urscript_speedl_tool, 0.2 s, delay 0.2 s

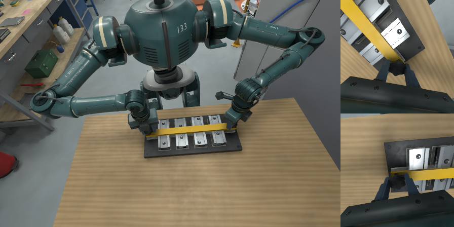R -153 615 336, 0 100 1, 98 -1 19, 38. L 211 615 352, -1 100 0, 75 0 67, 38. Base. Camera 1601, -8 82 56, 100 9 0

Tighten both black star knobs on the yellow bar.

speedl(in_tool([0.004, -0.001, 0.000, 0.01, 0.03, 2.18]), a=5) # right
rq_move(196) # right
speedl(in_tool([0.000, 0.000, 0.000, 0.01, 0.00, 2.19]), a=5) # left
rq_move(196) # left
set_base([0.000, 0.000, 0.00])
